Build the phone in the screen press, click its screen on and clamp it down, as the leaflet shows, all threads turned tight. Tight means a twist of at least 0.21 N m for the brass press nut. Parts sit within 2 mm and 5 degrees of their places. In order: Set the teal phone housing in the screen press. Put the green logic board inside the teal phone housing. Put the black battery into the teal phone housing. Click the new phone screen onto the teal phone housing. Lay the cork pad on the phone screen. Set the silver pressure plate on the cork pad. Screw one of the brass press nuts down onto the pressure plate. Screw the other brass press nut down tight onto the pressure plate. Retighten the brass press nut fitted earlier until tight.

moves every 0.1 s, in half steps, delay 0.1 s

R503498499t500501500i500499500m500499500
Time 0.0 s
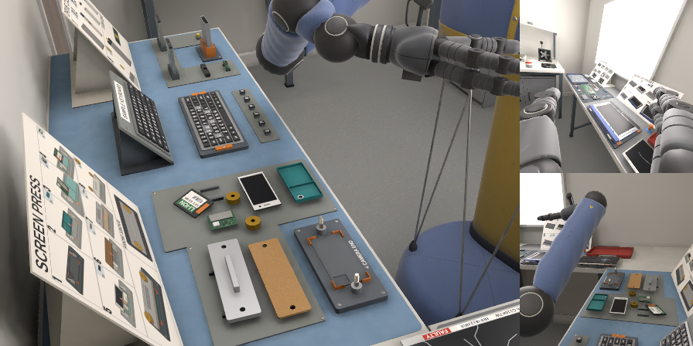C535 R588591446594507467469484406152t500408677i515590678m485590678e505633574

R500500500498500503500t500509500i500491500m500491500
R495504504495500508500t500512500i500488500m500488500
R487508508491500513500t500511499i500489499m500489499
R478514512488500521500t500508499i500490499m500490499
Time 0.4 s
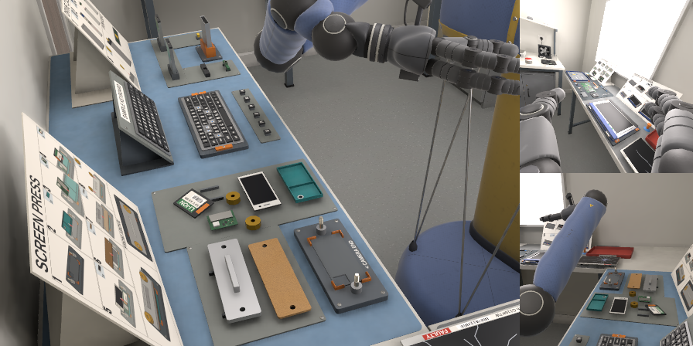C535 R586592447594510467470479407136t500420677i515578678m485578678e503631575

R467520517485500526500t500507500i500489500m500489500
R461524520483500530500t500506500i500488500m500488500
R460526521481498533500t500506500i500488500m500488500
R460524521481496536500t500507500i500488500m500488500
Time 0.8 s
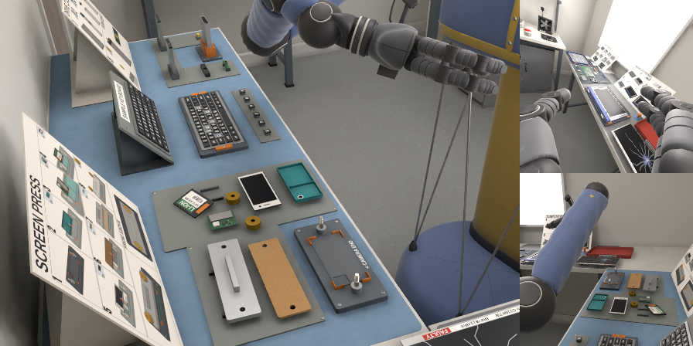C535 R578598451590526465476461411114t500428677i515564678m485564678e495620582

R460526521482496538500t500508500i500488500m500488500
R461524522481494540500t500508500i500488500m500488500e457420532
R460526521479492543500t500509500i500488500m500488500e450394539
R460524521480490544500t500509500i500488500m500488500e457396536
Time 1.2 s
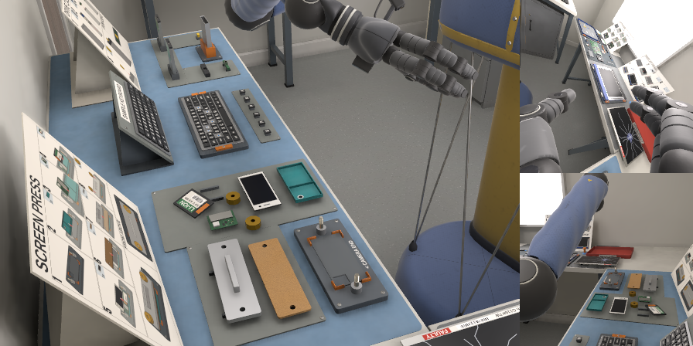C535 R568604456581546463495443418090t500438677i515550678m485550678e486603590

R459524523481488547500t500510500i500488500m500488500
R461526522481486547500t500510500i500488500m500488500
R460526521481484550500t500510500i500488500m500488500
R462524521484482549500t500512500i500495500m500495500
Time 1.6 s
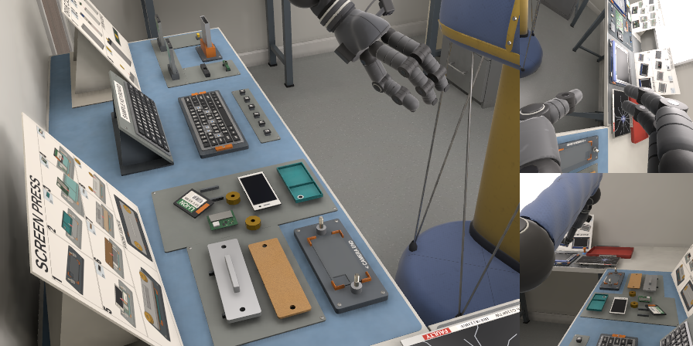C535 R558611461564567462525435429063t500450677i515536678m485536678e480587595

R462524521486480551500t500512500i500495500m500495500
R461526522488478552500t500512500i500498500m500498500
R461526522489476550500t500501500
R462524521491476549500t500508498i500492498m500492498
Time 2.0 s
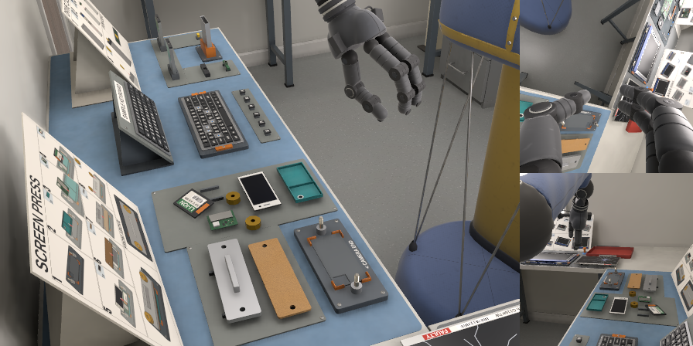C535 R548618466542583463560444443047t500463677i515531678m485531678e478574596

R462526521493474551500t500505500i500499500m500499500e494428501
R464526519494472549500t500508498i500496499m500496499e493398507
R462526521498474547500t500514497i500492498m500492498e498384506
R461526522498474547500t500500501i500503501m500503501e506382502
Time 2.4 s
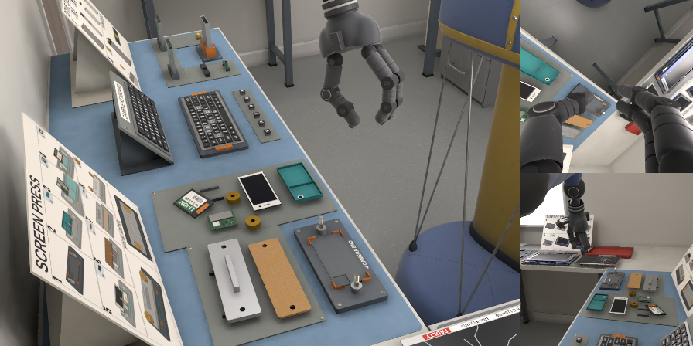C535 R538624471517592465586468460032t500471675i515526677m485526677e477553597

R461526522502472544500e509404494
R461526522504472541500t500493502e513418487
R461528520505474539500e512434486
R461528520505474537500i500501500m500501500e510456488
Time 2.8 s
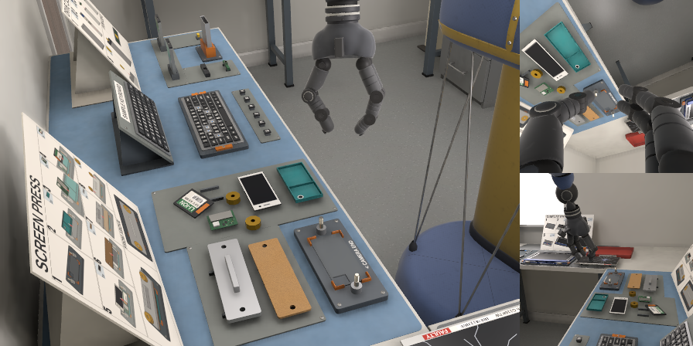C535 R528631476494595468598499479040t500468677i515531678m485531678e480534594

R461528522508474532500e505482492
R461528522512474525500e504484493
R458528520516474515500e509464494
R457528517521476504500e508468496
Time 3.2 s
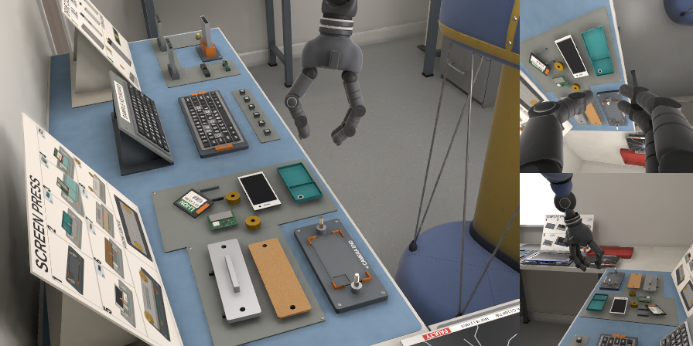C535 R518638481483595474598518501041t500468677i515531678m485531678e481527593

R460526517525478495500
R463530516528478490500
R468532512528480487500e506500473
R480532506524482485500e513482463
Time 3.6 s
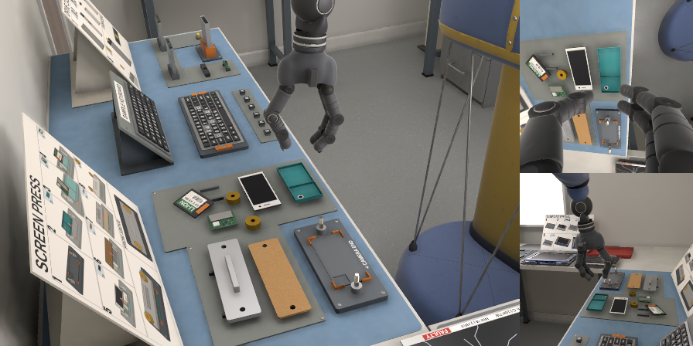C535 R510645485493599491598509520041t500467677i515531678m485531678e482526589

R489526502518486488500e513486463
R496516502512492493500e507498476
R502510501
hold
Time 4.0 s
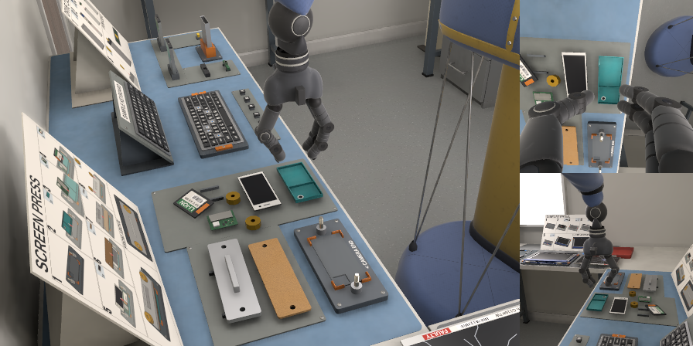C535 R508650486500600500596500528041t500467677i515531678m485531678e484524584

R503498499500500500500
hold
hold
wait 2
R503496499
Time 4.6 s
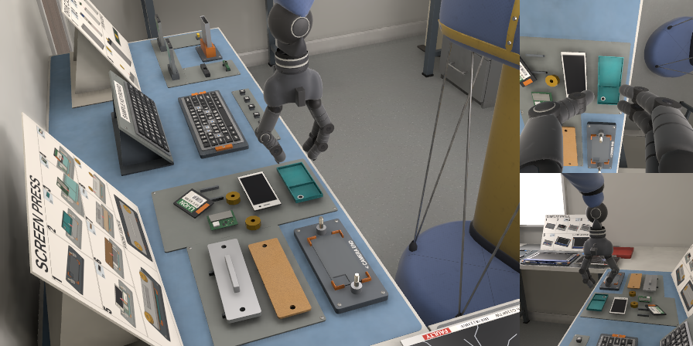C535 R508650485500600500596500528041t500467677i515531678m485531678e484524583

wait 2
R504500501
R508516503
R510534507502498501500
R511546509
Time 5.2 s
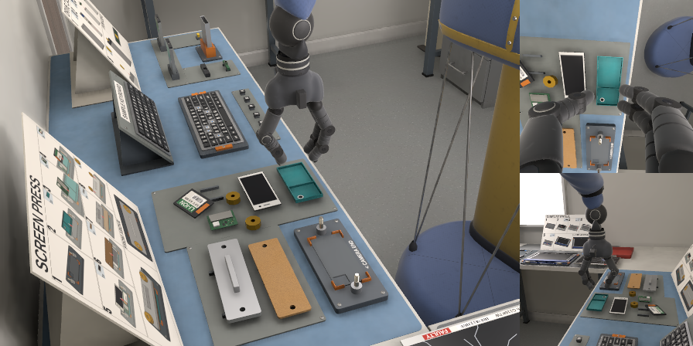C535 R509654486500600500596500528041t500467677i515531678m485531678e484527583

R511548509499498502500
R509540508
R507528504
R504518501500500500500
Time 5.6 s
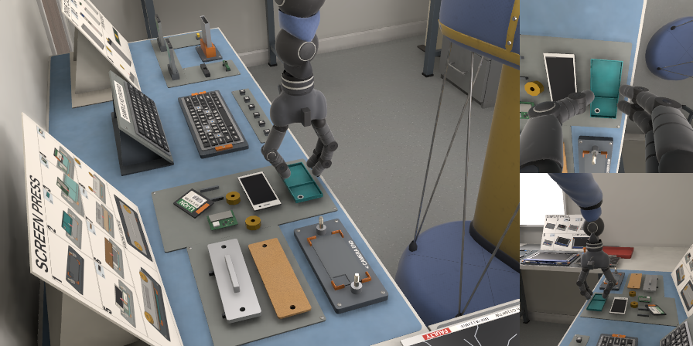C535 R510663488499600500596501529041t500467677i515531678m485531678e482533582

R503516499
R503508499e501506496
hold
hold
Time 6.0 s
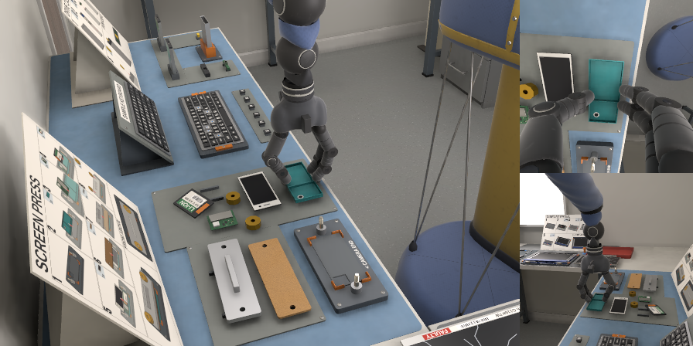C535 R511666488500600500596500529041t500468676i515531678m485531678e482534582

hold
Rt500504500i500495500m500495500
Rt500505500
Ri500495500m500495500
Rt500501500i500499500m500499500
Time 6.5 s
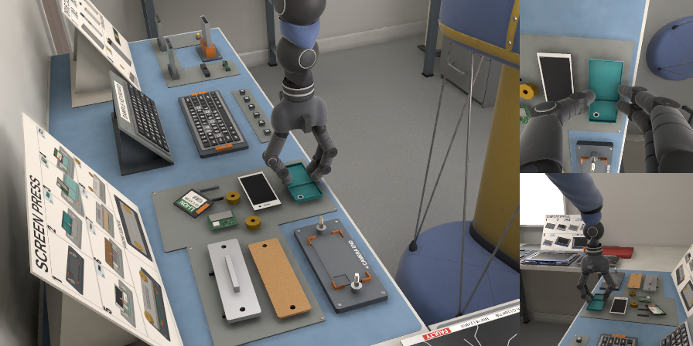C535 R511665488500600500596500529035t500470677i515527678m485527678e482534582

Rt500503499i500498499m500498499
Rt500505499i500497499m500497499
R503496499
R503482495499500502500m500497499
R506464487495500504500t500505498
R511448469490500508500
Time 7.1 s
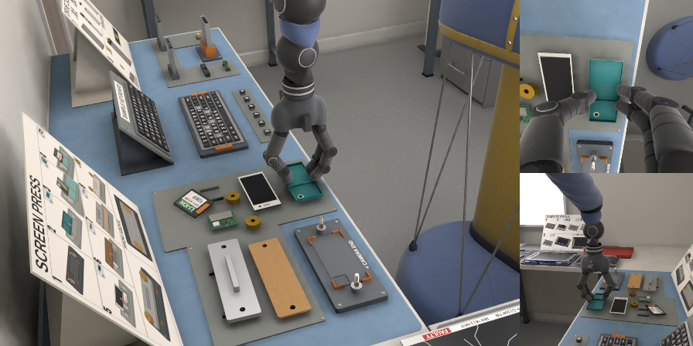C535 R511663487499600499596501529034t500471677i515527678m485527678e483531582

R516442451485500512500
R523448429478500515500e512476479
R527460412474500514500e513486470
R528468403474500514500e513498463
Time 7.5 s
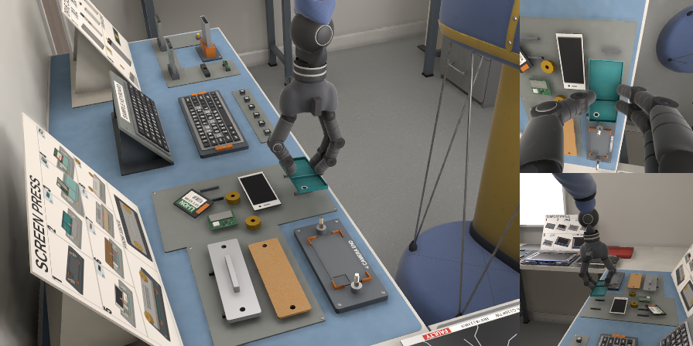C535 R514652474490599486595514528034t500471676i515527678m485527678e485526577

R527474401474500514500e513504458
R527474401480500508500e518506447
R525474399e525506433
R525480399504498493500e536504416
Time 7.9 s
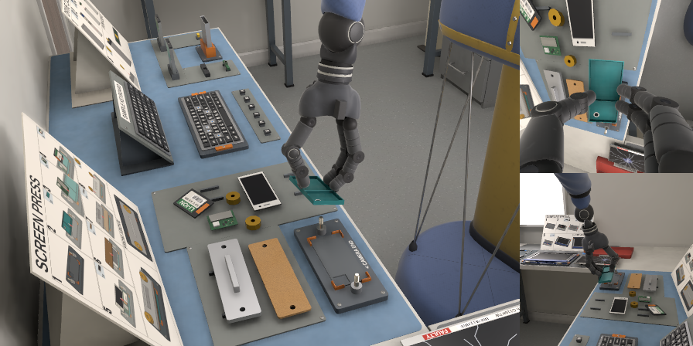C535 R519646453483594472594524525034t500471676i515527678m485527678e490526564

R523492403517498489500
R519512417523500487500
R516534436526502486500
R511552462523502487500
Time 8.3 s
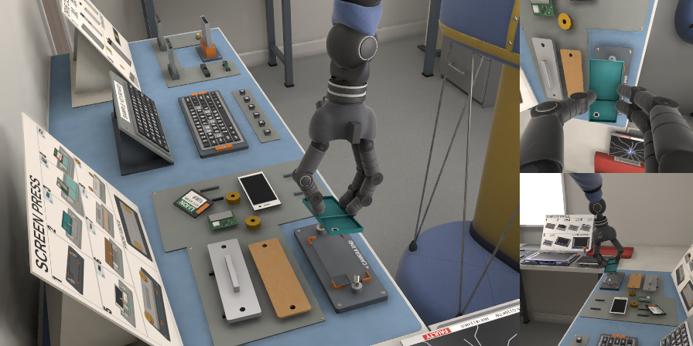C535 R523648433492599485595512528034t500471676i515527678m485527678e501529542

R506556480521500490500
R502548494513500494500
R502530497507500497500
R502514501
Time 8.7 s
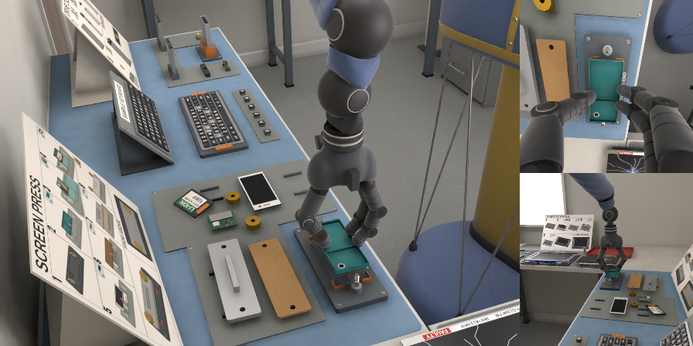C535 R524659429500600499596501528034t500471676i515527678m485527678e507537532

R502502501502500501500
hold
hold
hold
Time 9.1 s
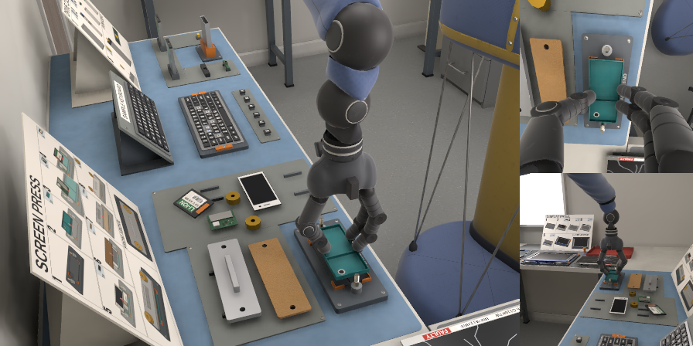C535 R524660429500600500596500528034t500471676i515527678m485527678e508538531

hold
R502496501
hold
R502498501
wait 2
R503504499501498498500
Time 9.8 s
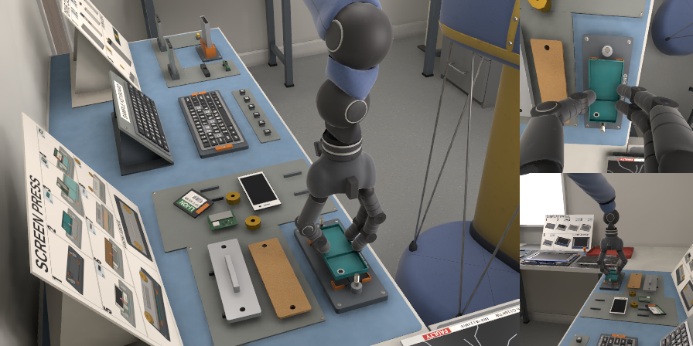C535 R524660430500600500596500528034t500471676i515527678m485527678e507538531

R503510499
R503512499
R504510501
R504510501
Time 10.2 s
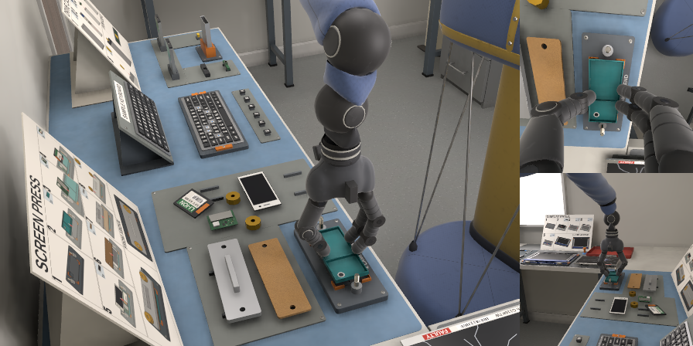C535 R524663429501600500596499529034t500471676i515527678m485527678e507540530

R503508499
R502504501
hold
hold
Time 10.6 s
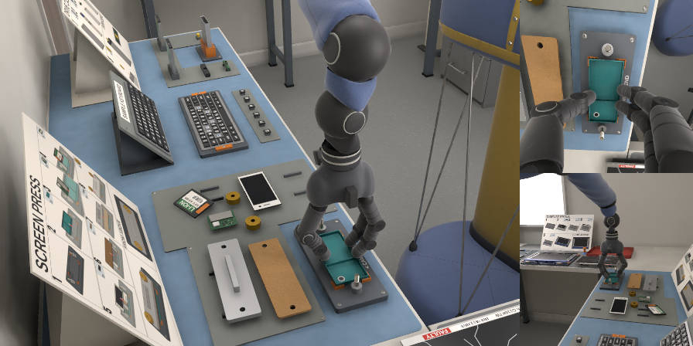C535 R524664429500600500596499529034t500471676i515527678m485527678e507540530

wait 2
Rt500504499i500497499
Rt500501500i500500499m500499500
Rt500499500i500502500m500502500
Rt500498500i500503500m500503500
Rt500497500m500504500
Rm500502500
R503496499t500497501
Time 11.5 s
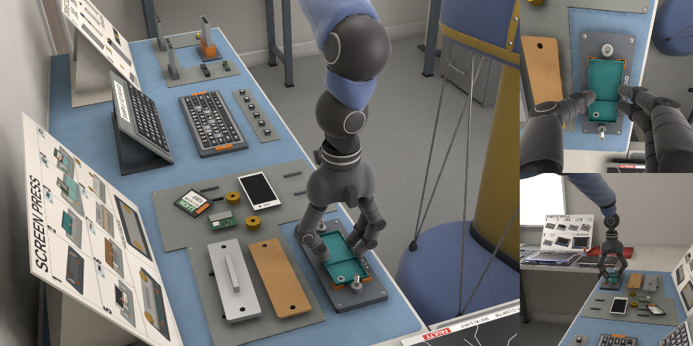C535 R524665430500600500596500529039t500469676i515530678m485530678e507541530

R503488499
R503486499e505490496
Rt500501500
hold
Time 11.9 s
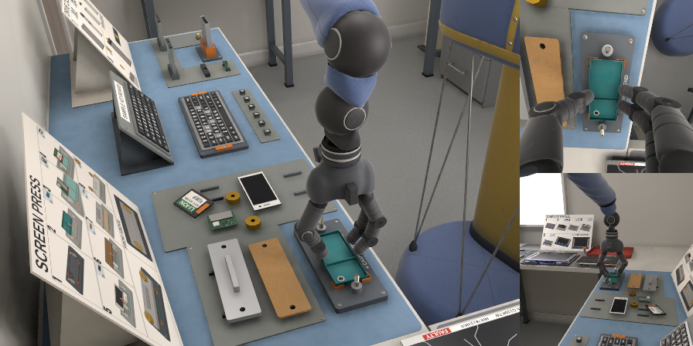C535 R524663430500600500596499529041t500467677i515530678m485530678e508538530

hold
R499484502497500501500t500505500i500496500m500496500
R494470506493500503500t500506500i500495500m500495500
R481458514488500507500m500495500
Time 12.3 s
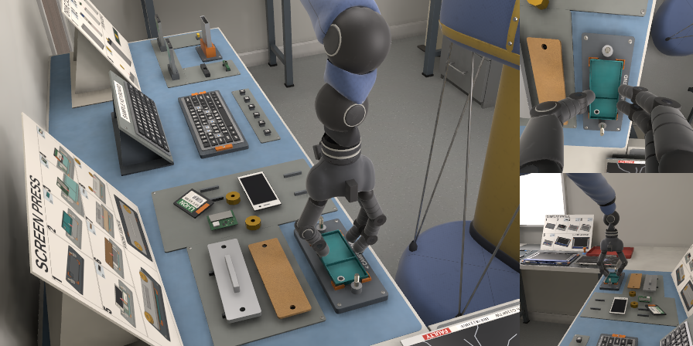C535 R523660430499600498596501529034t500471677i515527678m485528678e506537533

R467456524483500511500t500504499m500498500
R448466535477500513500t500510497i500493498m500493498
R435480544472500517500t500501500i500499500m500499500
R430492548471500519500
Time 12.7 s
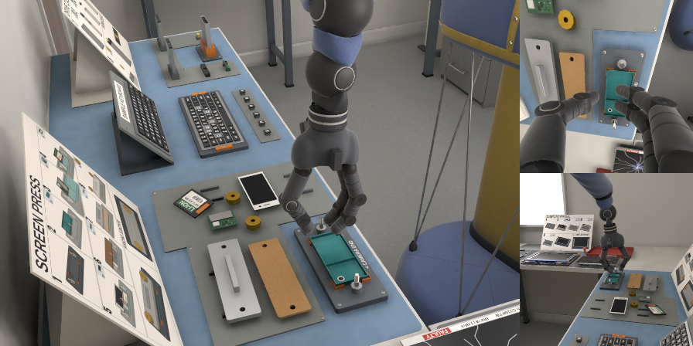C535 R512653437489598482595516528021t500479675i515522677m485522677e496531551

R430498548475500517500e452502595
R429502546485500512500e465502575
R428502544496500507500t500499500e475504556
R428500541510500499500e486504532
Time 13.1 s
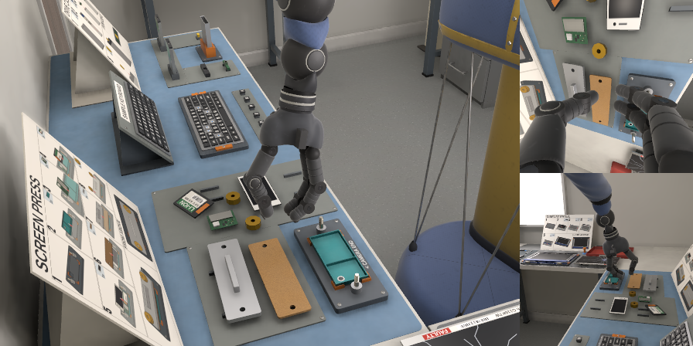C535 R496653447480593470593528525026t500475677i515524678m485524678e487530568

R428500541521502490500e496500509
R424500539527502484500e504498491
R427502538529500481500e508504477
R438510533527500482500e511514464
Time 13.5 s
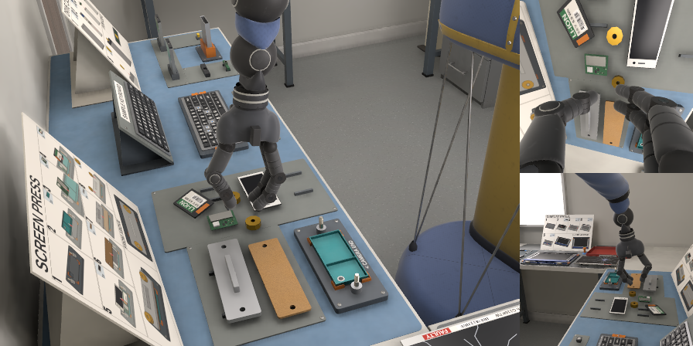C535 R479654456490599488595513529027t500475677i515524678m485524678e488530568

R453518524522500485500e513522458
R473520516514500490500e510520466
R487518508509502494500
R498510503
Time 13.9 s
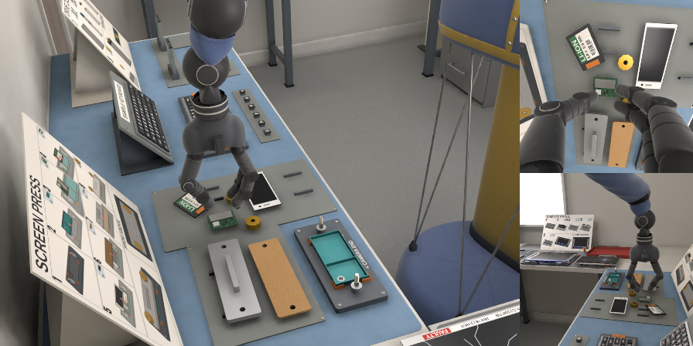C535 R471659461500600499596500529027t500475677i515524678m485524678e489533562

R503502499502500501500
hold
hold
R500510500
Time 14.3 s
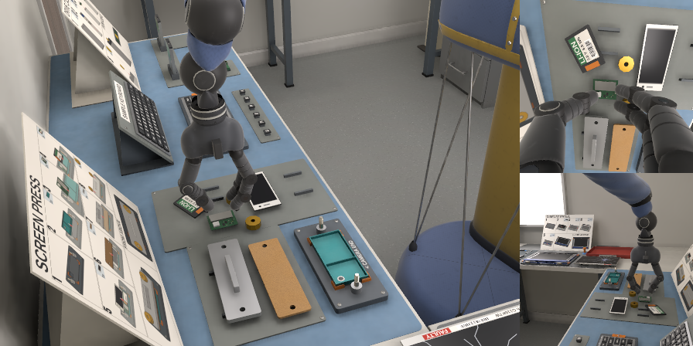C535 R471660461500600500596500529027t500475677i515524678m485524678e490533562

R500522500
R502526501
R503520499
R503514499
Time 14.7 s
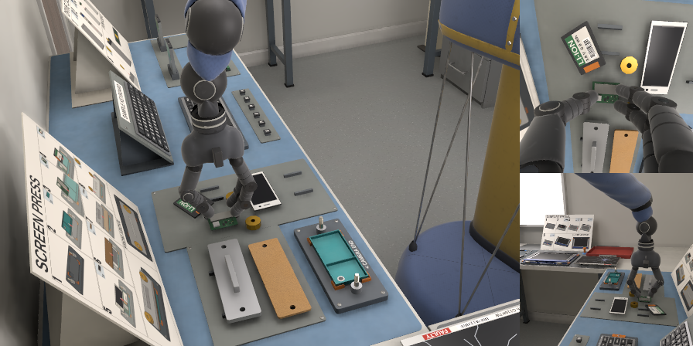C535 R471665461500600500596500529027t500475677i515524678m485524678e489537561

R503510499
hold
hold
Rt500504500i500496500m500496500
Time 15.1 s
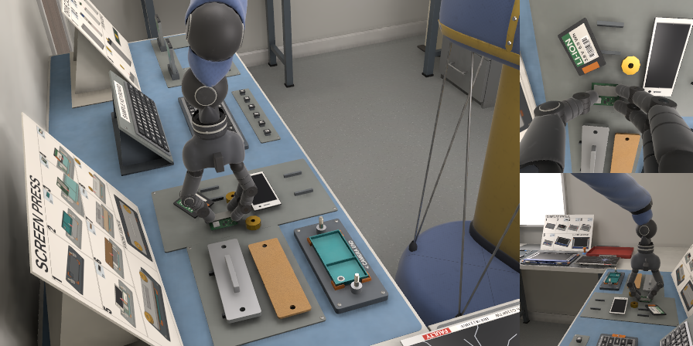C535 R471666461500600500596500529027t500475676i515524678m485524678e489538561

Rt500505500
Ri500495500m500495500
Rt500505500i500500501m500495500
Rt500501500i500499500m500501500
